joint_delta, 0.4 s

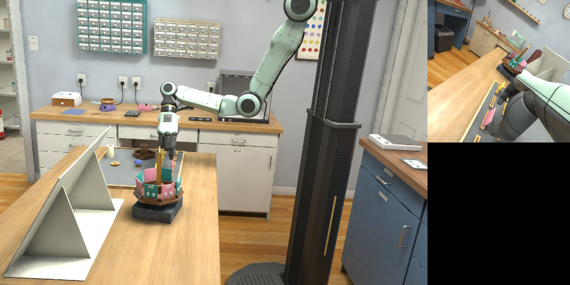R joints 24 16 82 37 -107 -94, 523 -70 89, -5 1 -100, 18 98 1, 28, tips 19 24 148, 20 89 150, 8 52 89, -14 48 79. Torso joints 829. Base. Camera 639 1329 601, -19 -93 -31, -98 18 6

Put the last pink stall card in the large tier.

R500500490498508493499t500500500i500500500m500500499r500500500 B500500500
